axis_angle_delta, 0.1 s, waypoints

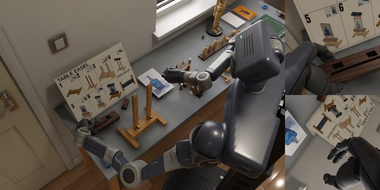R 423 -254 210, 61 -71 -35, 70 69 -19, 30, tips 14 25 124, 24 70 125, 6 69 125, -10 40 66, -21 39 59. L 649 177 48, -14 -40 -91, -94 34 0, 46, tips 15 -16 124, 24 -78 125, 6 -77 125, -10 -41 58, -21 -41 53. Base. Camera 71 643 1268, 30 -52 -80, -86 -50 0

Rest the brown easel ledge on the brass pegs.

right position: -0.1 0.0 0.0; rotation: -0.64 -0.76 -0.12 0.2; gripper: 3.1; thumb: 0.0 0.0 0.0; index: 0.0 0.1 0.0; middle: 0.0 0.0 0.0; ring: 0.0 0.0 0.0; little: 0.0 0.1 -0.1
left position: 0.0 0.0 0.6; rotation: -0.83 0.52 -0.19 0.2; gripper: 3.3; thumb: 0.4 -4.4 -1.6; index: -0.3 2.5 -0.6; middle: 0.0 2.3 -0.8; ring: 0.0 -0.1 -0.2; little: 0.0 -0.1 -0.2
base: 0.0 0.0 0.0
